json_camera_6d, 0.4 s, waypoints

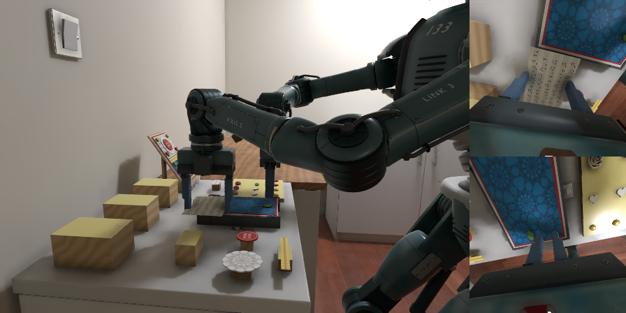R 86 86 772, -1 98 20, 13 -20 97, 18. L -56 103 650, 0 98 19, 99 2 -12, 73. Base. Camera 291, 0 -98 -19
{"right": {"position": [0.086, 0.086, 0.772], "rotation": [-0.991, -0.033, 0.128, 0.132, -0.200, 0.971], "gripper": 0.018}, "left": {"position": [-0.056, 0.103, 0.650], "rotation": [0.124, -0.191, 0.974, 0.992, 0.022, -0.122], "gripper": 0.073}, "base": [0.000, 0.000, 0.000]}

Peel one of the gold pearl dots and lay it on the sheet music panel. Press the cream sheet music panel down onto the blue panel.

{"right": {"position": [0.114, 0.071, 0.878], "rotation": [-0.991, -0.025, 0.131, 0.133, -0.198, 0.971], "gripper": 0.023}, "left": {"position": [-0.027, 0.086, 0.749], "rotation": [0.133, -0.192, 0.972, 0.991, 0.025, -0.131], "gripper": 0.073}, "base": [0.000, 0.000, 0.000]}
